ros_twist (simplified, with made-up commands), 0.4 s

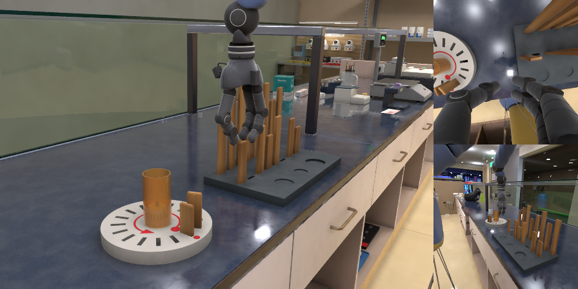R 609 38 183, -2 -3 -100, -32 -95 3, 22, tips 0 -23 176, 15 22 178, -15 22 178. Base. Camera 222 863 423, 46 -84 -28, -87 -48 2

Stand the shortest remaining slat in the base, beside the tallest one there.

twist: {linear: {x: -0.009, y: -0.232, z: 0.037}, angular: {x: 0.00, y: 0.00, z: -0.73}}
gripper: {position: 0.022}
thumb: {thumb_x: 0.000, thumb_y: 0.000, thumb_z: 0.000}
index: {index_x: 0.000, index_y: 0.000, index_z: 0.000}
middle: {middle_x: 0.000, middle_y: 0.000, middle_z: 0.000}
cmd_vel: {linear: {x: 0.000, y: 0.000}, angular: {z: 0.000}}
